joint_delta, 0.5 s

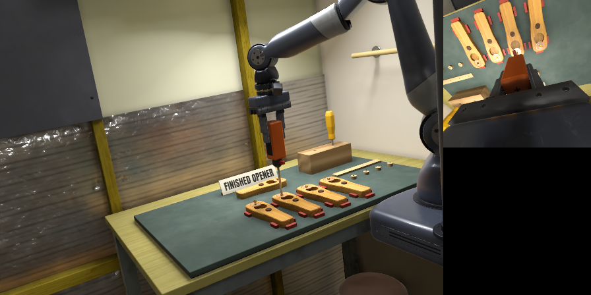R joints -35 23 83 0 74 33, 410 246 215, -1 0 -100, -3 100 0, 42. Torso joints 519. Base. Camera -534 847 437, 89 -41 -20, -44 -88 -15

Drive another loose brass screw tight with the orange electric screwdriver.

R498493483503521442490
